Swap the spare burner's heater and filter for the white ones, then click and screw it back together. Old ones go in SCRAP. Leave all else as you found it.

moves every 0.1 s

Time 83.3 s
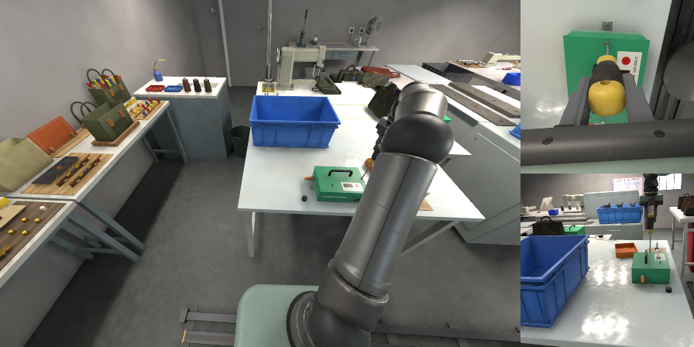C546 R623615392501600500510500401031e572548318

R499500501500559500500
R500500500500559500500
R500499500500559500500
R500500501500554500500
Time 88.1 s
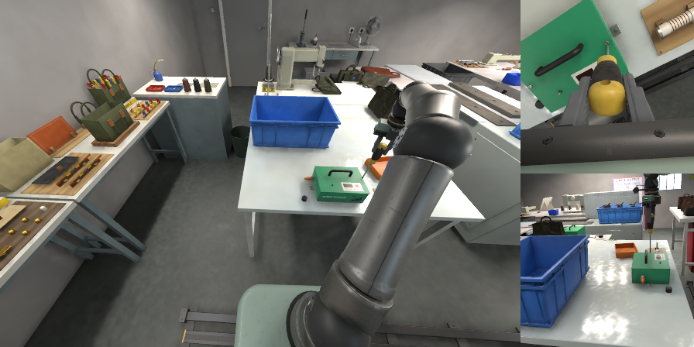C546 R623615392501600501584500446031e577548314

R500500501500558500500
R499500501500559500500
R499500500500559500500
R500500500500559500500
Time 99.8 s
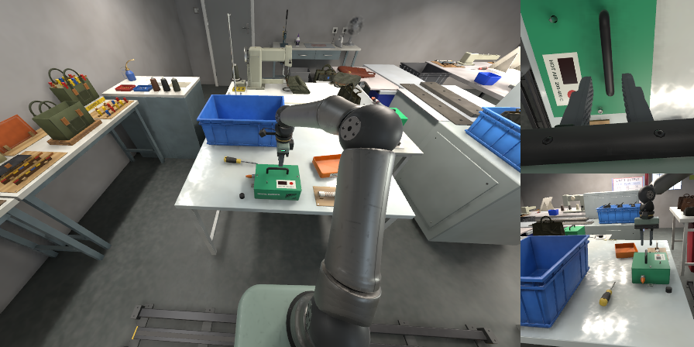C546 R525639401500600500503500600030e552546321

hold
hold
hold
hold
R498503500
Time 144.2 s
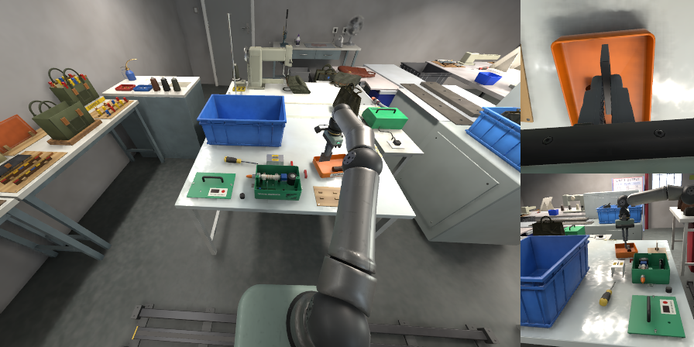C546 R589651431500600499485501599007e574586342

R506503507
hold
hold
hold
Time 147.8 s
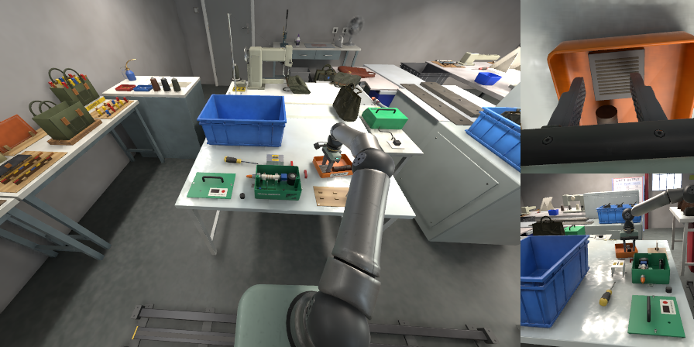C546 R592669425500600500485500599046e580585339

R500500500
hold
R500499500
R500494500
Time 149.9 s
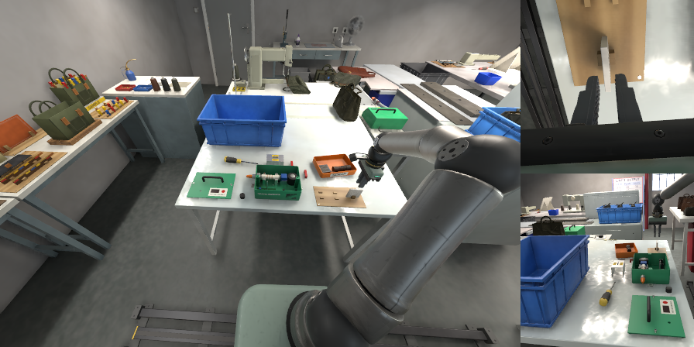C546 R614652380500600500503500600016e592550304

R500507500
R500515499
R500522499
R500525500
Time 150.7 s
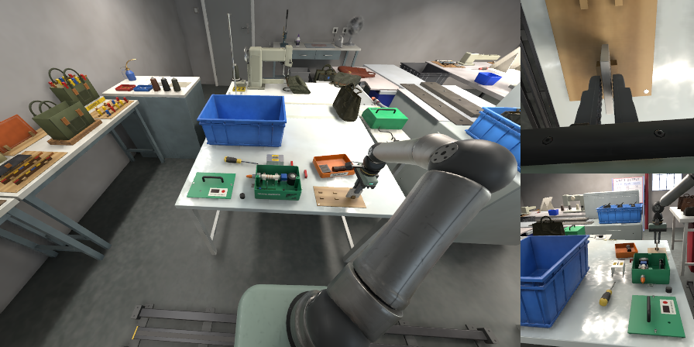C546 R614664380500600500503500600011e594554307

R501500500500500500497
R501500500500500500497
hold
R500499500
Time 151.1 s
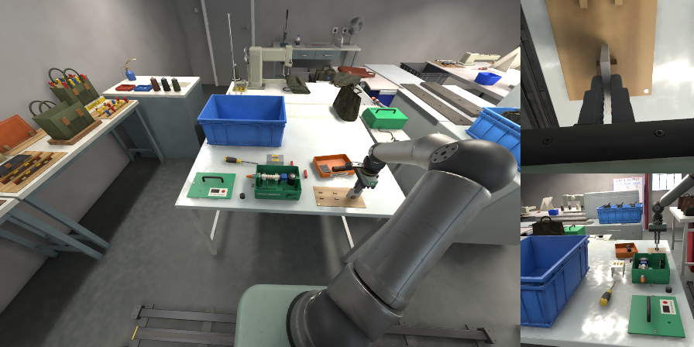C546 R615664380500600500503500600007e594555308

R500493500
R500484500
R499471500
R496462500
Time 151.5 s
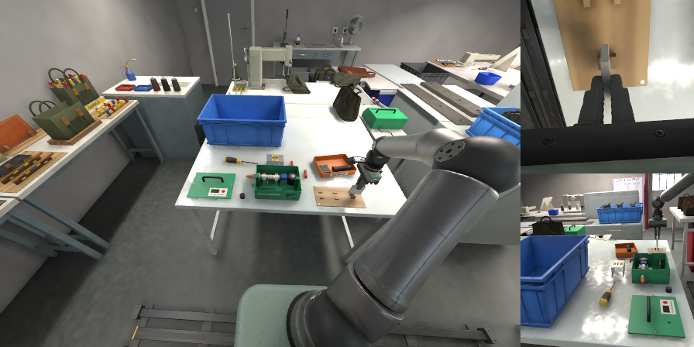C546 R614654380500600500503500600007e593551305

R485464500
R473473501
R461484501
R453492501
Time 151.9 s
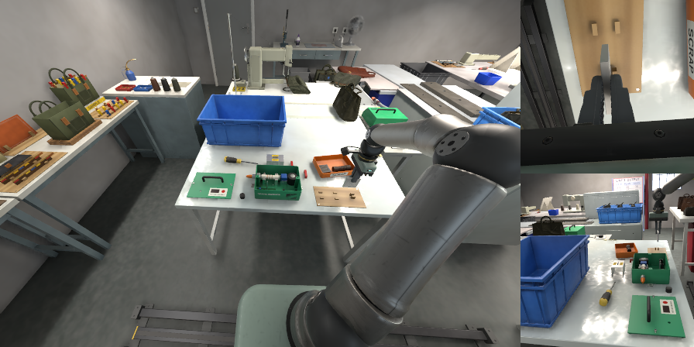C546 R604644380500600500503500600007e585544302

R449495502
R449496502
R450496501e483492500
R450495501
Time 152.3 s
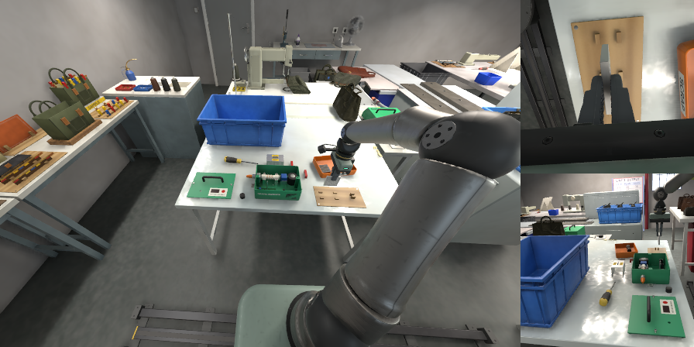C546 R579642380500600500503500600007e576539302

R449495501
R448495501
R450496501
R451496501
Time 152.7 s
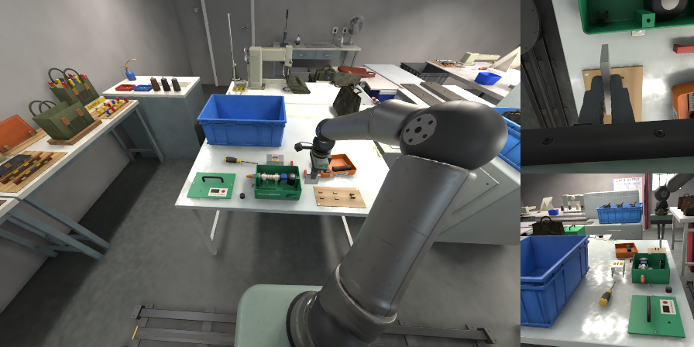C546 R556640381500600500503500600007e567536303

R451496501
R454499501
R466509501
R478518501
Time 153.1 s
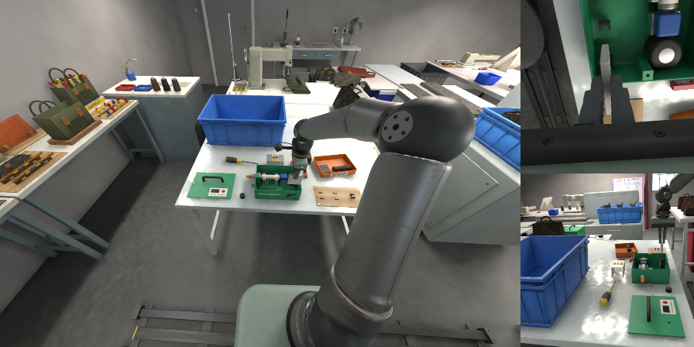C546 R539642381500600500503500600007e560536306

R490524500
R497524500
R500518500
R500509500
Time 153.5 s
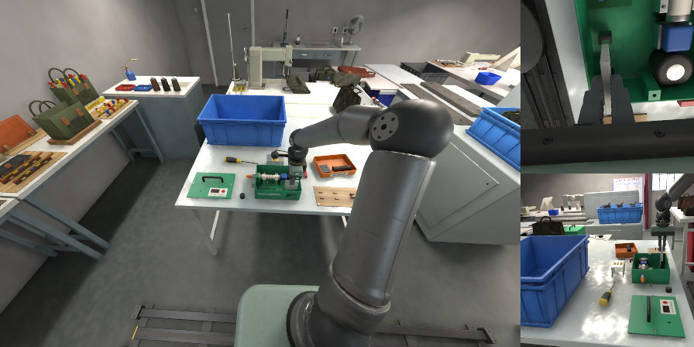C546 R537650381500600500503500600007e560539311

R500503500
hold
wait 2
R500501500
R500502500
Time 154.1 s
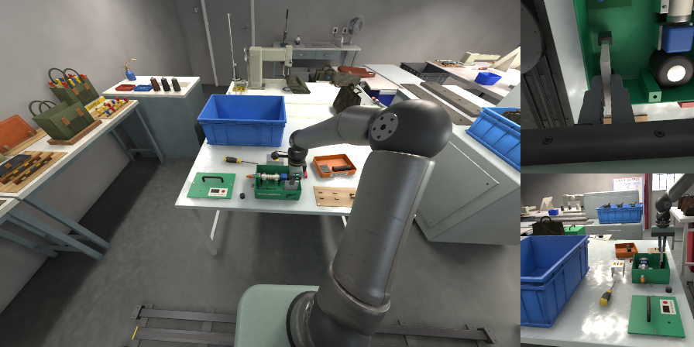C546 R537651381500600500503500600007e560539311

R500507500
R500511500
R500515500
R499516500
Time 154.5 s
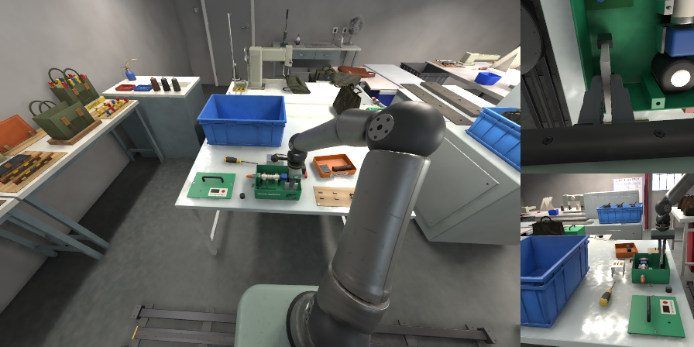C546 R537656381500600500503500600007e560541314

R500518500
R500519500
R500518500
R500516500
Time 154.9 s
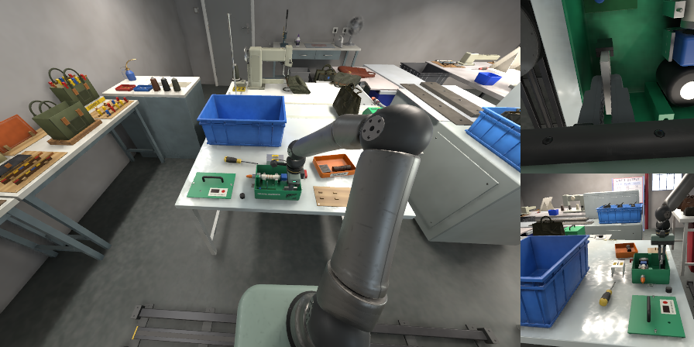C546 R537663381500600500503500600007e560544317

R500510500
hold
R500504500
R500501500
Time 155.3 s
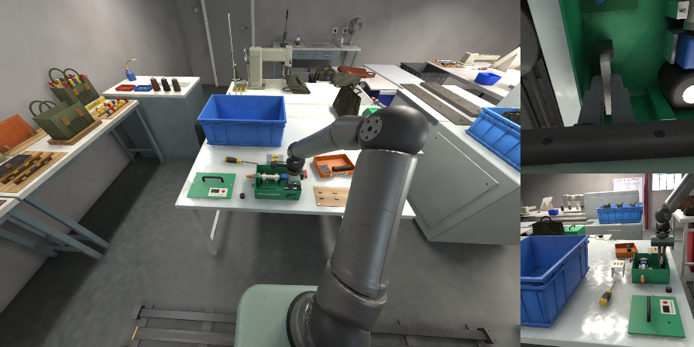C546 R537664381500600500503500600007e560545318

hold
hold
R500500500500500500509
hold
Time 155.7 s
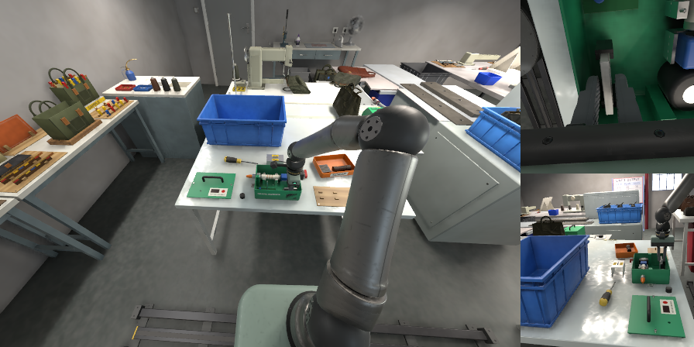C546 R537664381500600500503500600016e560545318

hold
hold
R500496500
R500490500
R502481502
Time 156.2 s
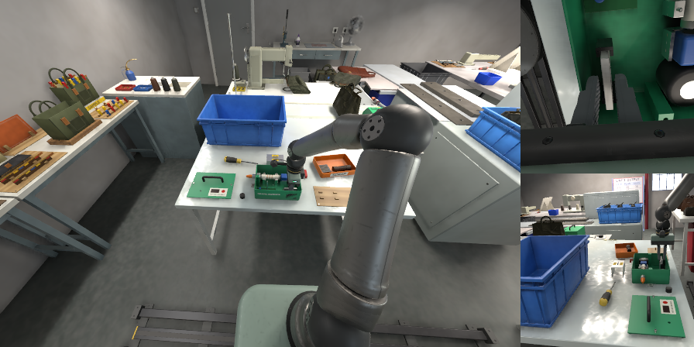C546 R537661381500600500503500600016e560544317

R506474507
R513476517500500500540
R520486528500500500540
R526495535500500500526
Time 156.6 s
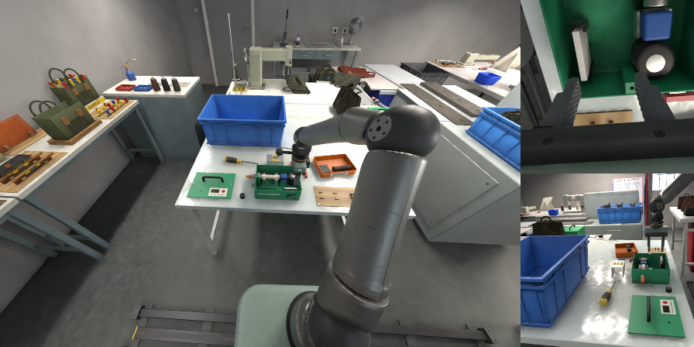C546 R543652390500600500503500600060e562543316

R529499538
R530502539
R529507538500500500500
R526514535
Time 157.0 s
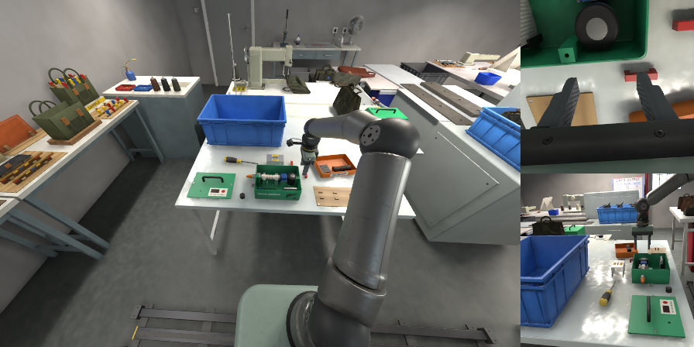C546 R555653405500600500503500600060e568554325

R523521532
R519522525
R513516517
R506509509
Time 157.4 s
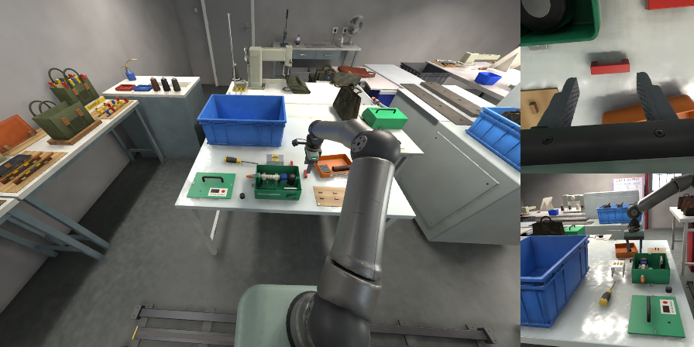C546 R563662417500600500503500600060e570567334

R502504503
hold
hold
hold
R500504500
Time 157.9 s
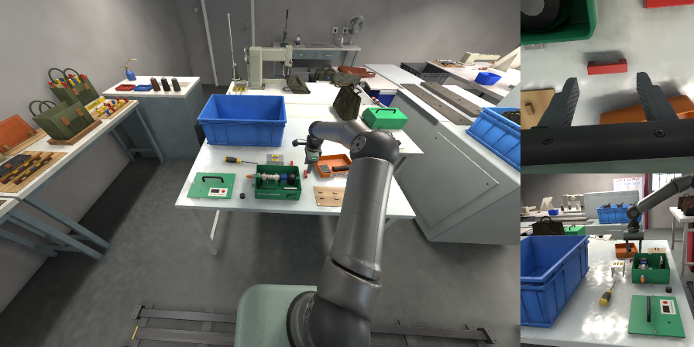C546 R563663417500600500503500600060e570568334

R500510500
R499519500e504510505
R499524500
R500522500
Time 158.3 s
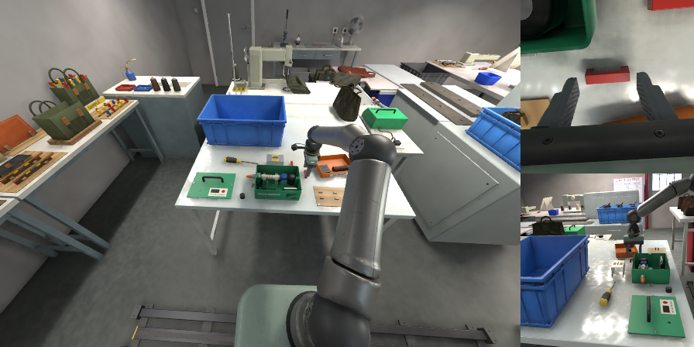C546 R563670417500600500503500600060e571571336

R500516500
R500510500
R500506500
hold
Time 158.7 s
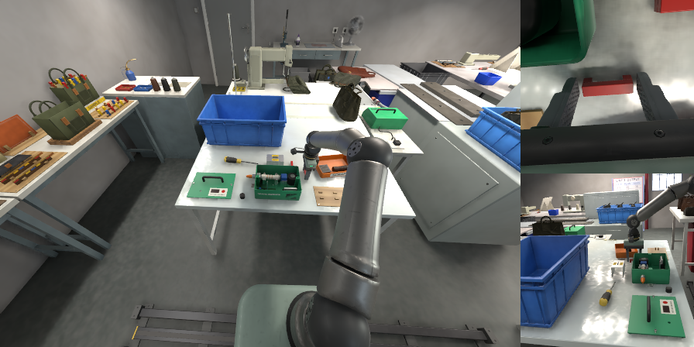C546 R563675417500600500503500600060e572574338

R500500500500500500460
R500500500500500500460
R500500500500500500460
hold
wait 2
